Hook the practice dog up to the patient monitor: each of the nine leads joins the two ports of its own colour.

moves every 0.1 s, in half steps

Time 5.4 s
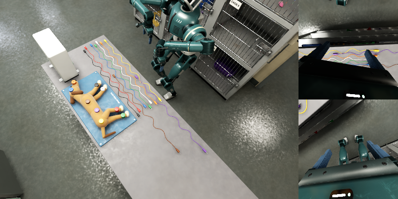C562 R517767537499600500461500592110e489726605 L538772470499600500540500408110e606694447

hold
L500500498
L496498493498500502500
L490496484497500507500
L484494475494502511500
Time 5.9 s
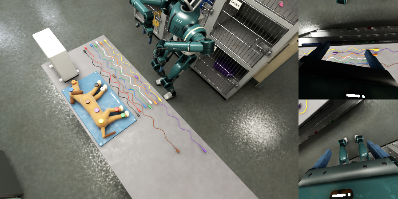C562 R517767537499600500461500592110e489726605 L537772468497600499540500408110e607694447

L478492464493502516500e520504496
L473488451491502522500e526504497
L471482439489502525500e534506495
L468476429485504528500e538512494
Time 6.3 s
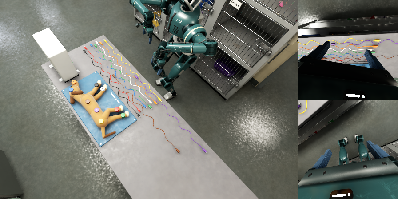C562 R517767537499600500461500592110e489726605 L532769458483598493539500408110e612695446

L466472417482506530500e540516494
L466466409477508534500e543518493
L469460402473508536500e545524492
L471456396471508537500e549530491
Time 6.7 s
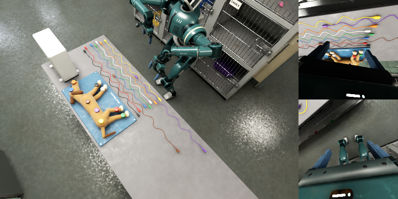C562 R517767537499600500461500592110e489726605 L525762439459589480534494406110e621699444

L477452390467510536500e547534492
L480448390462512535500e547538492
L487448392458514534500e545546492
L492450397454516532500e543554491
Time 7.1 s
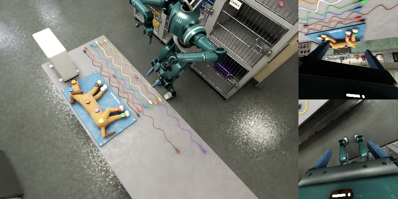C562 R517767537499600500461500592110e489726605 L521751416436568463530477407110e631708442

L496452405449518529500e539558492
L496456415446518526500
L495464428443520522500
L489472441438522517500
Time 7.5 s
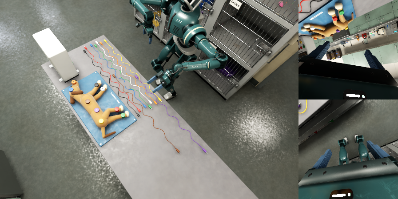C562 R517767537499600500461500592110e489726605 L521743400422541453525452416110e638720440

L484482456435524512500e504576489
L476492474434526506500e496576489
L464500495429528503500e485580489
L451510519425532502500e473576489
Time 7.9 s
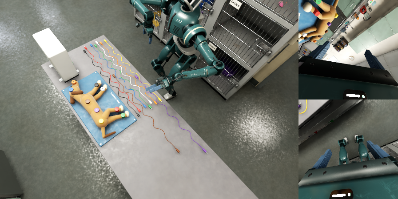C562 R517767537499600500461500592110e489726605 L517740392411513456516419443110e637736438

L437518542422536498500
L422522568418542497500
L413530590415546494500
L409538611412550492500
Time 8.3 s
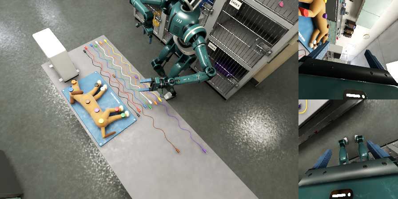C562 R517767537499600500461500592110e489726605 L500745405401495486505400503110e626748436

L409546630409554493500
L415556639406556491500
L426564643404558490500
L438570638402562490500
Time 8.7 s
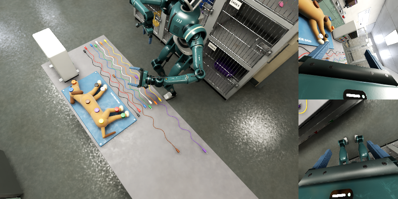C562 R517767537499600500461500592110e489726605 L481756434404506527513424563110e608753435

L451576625399564489500
L465580604399564487500e412470509
L478578576399562485500e412452511
L487570544400560483500e422450517
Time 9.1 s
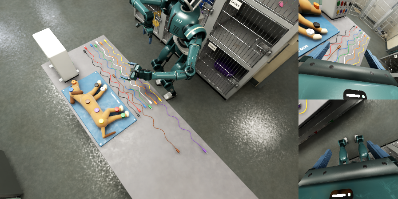C562 R517767537499600500461500592110e489726605 L473772457425544549546481587110e589748437

L496558511402556480500e425442520
L506546482403552478500
L523540454410542470500
L547544431420532460500
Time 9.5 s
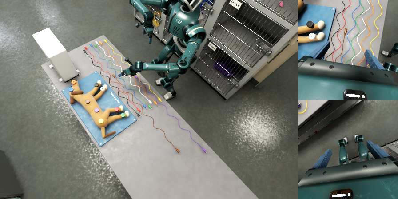C562 R517767537499600500461500592110e489727605 L473782457449580531573522564110e576736442

L569548414430520452500
L584542406436512448500
L588526405440506449500
L581506411445502454500
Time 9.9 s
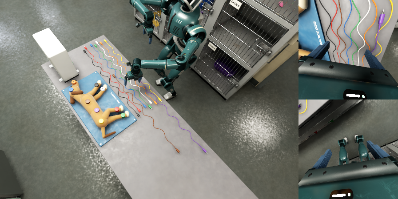C562 R517767537499600500461500592110e489727605 L490791436487598484590519540110e573730444

L574492417450500459500e495490503
L568480424455498463500e497492503
L558474434460496468500e495494503
L548470447464494473500
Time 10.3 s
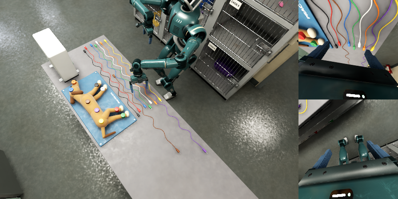C562 R517767537499600500461500592110e489726605 L504787419513587453593506536110e572728444

L540470457469494478500
L532474467476496483500
L523478475481498486500
L515484483486498491500
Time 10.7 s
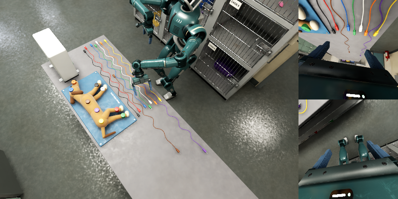C562 R517767537499600500461500592110e489726605 L511781412526574438592501539110e571726445

L508490490491498496500
hold
L502498500500500498500
hold
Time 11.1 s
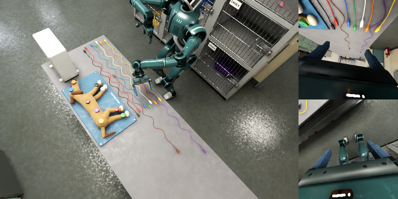C562 R517767537499600500461500592110e489726605 L513780410528571435592500539110e571725445

hold
hold
B506498504
B517495512
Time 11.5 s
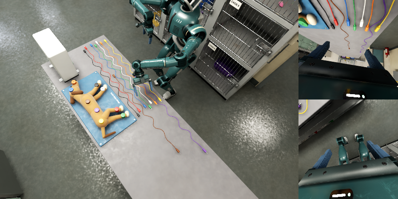C562 R516767536499600500460500592110e488726604 L513779410528571435592500540110e571725445

B530491522
B542488530
B552486536
B559484541
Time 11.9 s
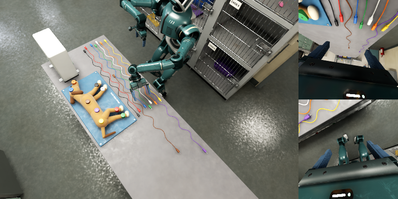C562 R500767526499600500452500588110e469726593 L508780399534571438588500548110e564725441

B561483543
L500502500 B561484543
B558485541
B552486537
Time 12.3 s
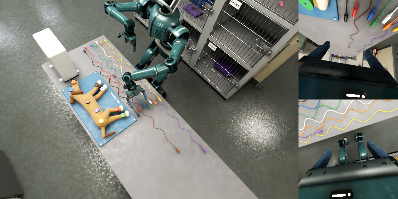C562 R482767511499600500443500582110e441726572 L504780386541571442582500558110e554725433

B542488531
B531491523
B518495513
hold
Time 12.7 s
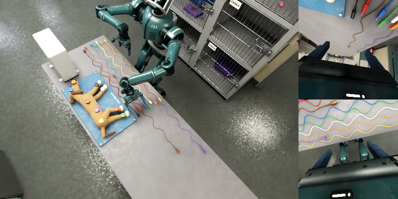C562 R472767501499600500437500577110e426726558 L503780378545571445577500564110e549725428

hold
hold
hold
hold
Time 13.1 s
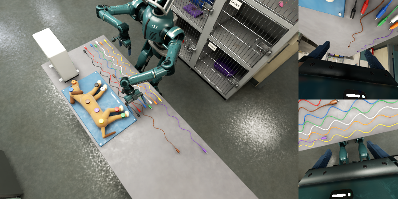C562 R473767501499600500437500578110e426726558 L503780378545571445577500563110e549725428

hold
hold
R483502506501510506460 L500502500500500500460
R460504513501520512460e493478524 L500506498500500500460
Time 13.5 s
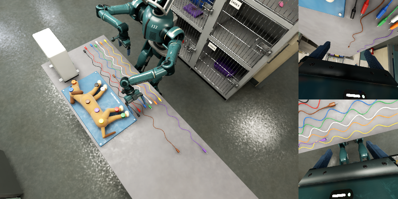C562 R470767502497600500441498580102e426726559 L503780378545571445577500563102e549725428

R423506523502530518460e486468548 L500512498500500500460
R393508533503540522460e483470563 L502514498500500500460
R377512539503544524460 L500518500500500500460
R375510539502544526460e489476562 L500518500500500500460
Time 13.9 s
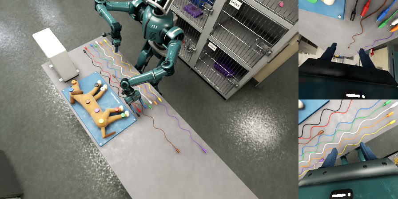C562 R451769508483599504463490592071e423721570 L503783378545571445577500563071e549727428

R378510541502544528460e493474555 L500518498498500500460
R378508541502544528460 L502518498498500500460
R376510541503546526467 L500518500500500500467
R378512542503544526500 L500518500
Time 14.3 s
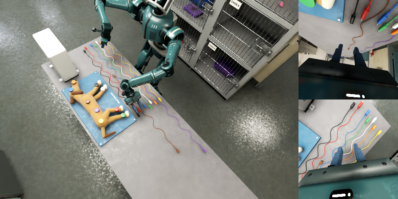C562 R422771517466593516502484599030e421718580 L503787378545570445577500564030e548728428

R380520542504544528500 L500518500
R386530541504544528500 L500518500
R390546540502544526500 L500518498
R396558539502544526500 L500518498
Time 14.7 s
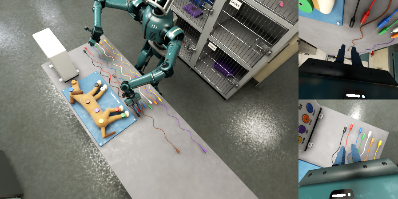C562 R398779526457585530537486592020e420722584 L503791377545570445577500563020e548730428

R401564535504544528500 L500518500498498500500
R405566533504544528500 L500518500
R415560531502544526500 L500516500
R428552528502542526500 L500512500
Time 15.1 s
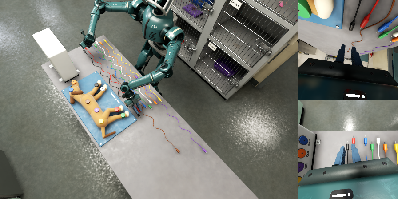C562 R379792533455576547567494574020e420730579 L503795377545570445577501564020e547732428

R451536519501534522500 L500508500
R470524511499524516500 L502506500
R486510503500512508500 L500504500
hold
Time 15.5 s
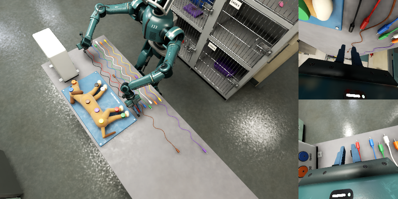C562 R373796535455571554578501563020e420735574 L503796377545570445577501564020e547733428

hold
R502502498
hold
hold
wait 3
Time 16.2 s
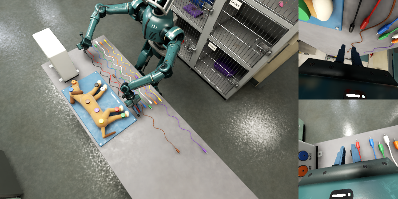C562 R373796535455571554577501563020e420735573 L503796377545570445577501564020e547733428

R504522501500502500500 L500520500500502502500
R507544503 L498540500500504502500
R507550505 L498548500500504500500
R505542503500502500500 L498540500
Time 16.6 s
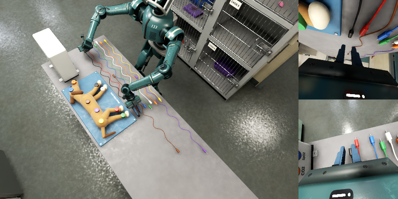C562 R374803536456571555578500563020e421738573 L503802377544570444578501563020e546736428

R504524501 L498524500500502500500
hold
R500500500
hold
hold
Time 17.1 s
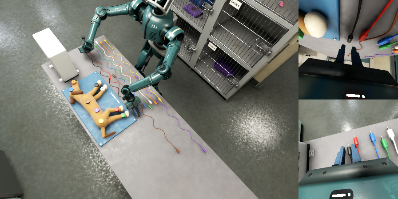C562 R375806536456571555578501562020e421740572 L503805377543570444578501562020e545738428

hold
hold
R500498502
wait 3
R500510498 L500510500
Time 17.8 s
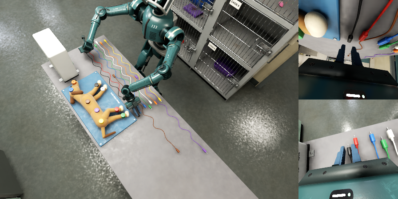C562 R375806536456571555578501562020e421740572 L503805377543570444578501562020e545737428

R502520498 L498520502500498500500
R502522498502500502500 L498522502
R500518498 L498520502
R500520498 L500520500500498500500
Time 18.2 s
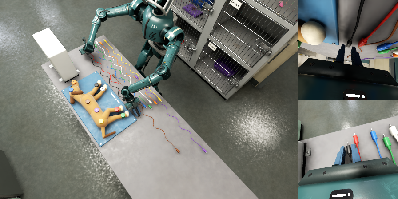C562 R375810535456570556578500562020e421742571 L502809378544570444578501563020e544740429

R500522500 L500522500
R500520500 L500520500
R500514500 L500516500
R500508500
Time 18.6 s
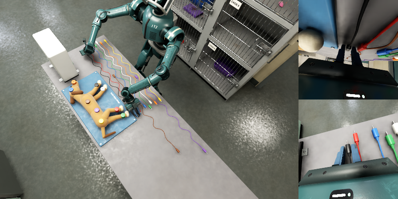C562 R375814536455570556579501562019e422744569 L502813378544570444577501563020e542742429

hold
hold
R500508500498500498480 L500508500502500502480
hold
hold
